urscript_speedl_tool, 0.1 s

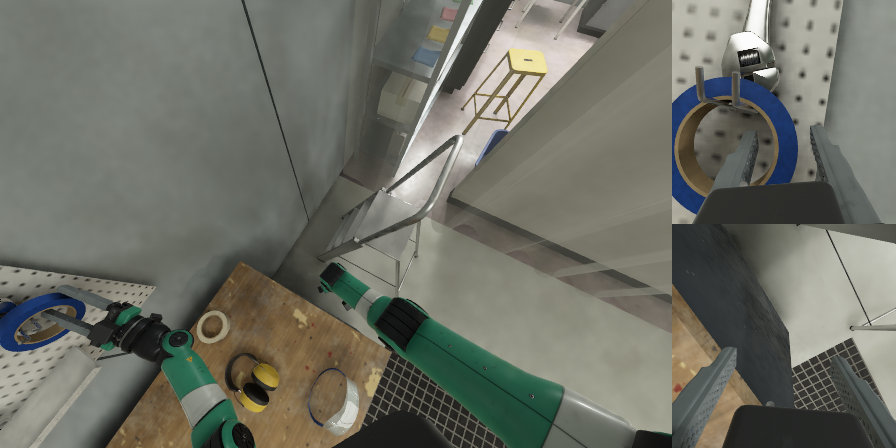R -6 860 87, 0 100 0, 90 0 43, 80. L -566 485 17, -87 -30 39, 46 -24 85, 44. Camera 942, 0 93 36, 100 0 0

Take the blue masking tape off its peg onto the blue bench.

speedl(in_tool([0.000, 0.000, 0.000, 0.00, 0.00, 0.00]), a=5) # right
rq_move(0) # right
speedl(in_tool([0.000, 0.000, 0.000, 0.00, 0.00, 0.00]), a=5) # left
rq_move(242) # left
